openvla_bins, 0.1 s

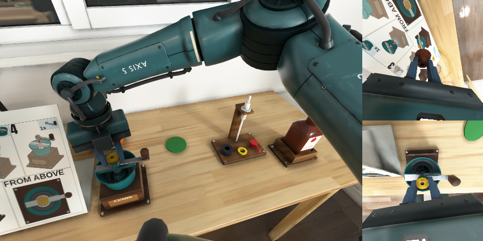R -169 93 419, 0 76 65, 90 -29 34, 29. L -468 89 278, -22 66 71, -42 60 -68, 23. Base. Head -8 41. Camera 501, 0 -76 -66

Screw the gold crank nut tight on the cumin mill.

128 128 128 128 160 156 0 128 128 128 128 128 128 0 128 128 128 128 128
